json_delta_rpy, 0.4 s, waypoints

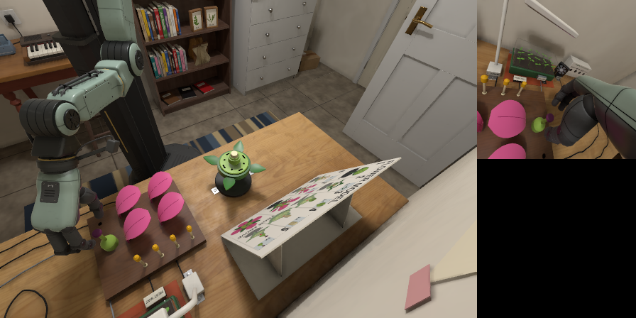R 228 -633 955, 0 0 -100, 17 -99 0, 50, tips 19 21 148, 31 90 150, 8 91 150, -13 48 79. Base. Camera 591 -754 1470, -10 62 -78, 98 21 4

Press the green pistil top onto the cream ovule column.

{"arm": {"position": {"x": 0.7, "y": -0.7, "z": -19.2}, "rotation": {"roll": -0.1, "pitch": 0.0, "yaw": 0.0}, "grip": 0.44, "thumb": {"thumb_x": -0.2, "thumb_y": 0.6, "thumb_z": 0.0}, "middle": {"middle_x": 0.0, "middle_y": 0.2, "middle_z": -0.2}, "ring": {"ring_x": 0.0, "ring_y": 0.0, "ring_z": 0.1}}}
